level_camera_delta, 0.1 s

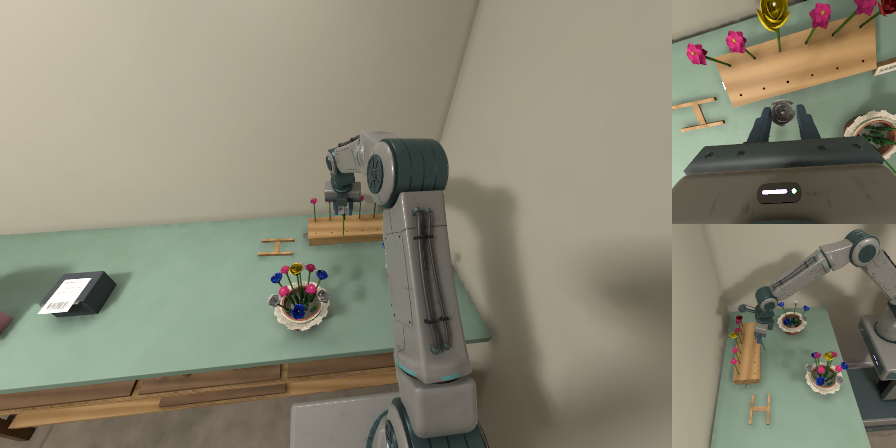R 26 562 694, 5 98 21, 100 -3 -7, 35. Base. Camera 735, 0 67 75, 100 0 0

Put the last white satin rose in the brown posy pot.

R554496486491494498494 B500500500
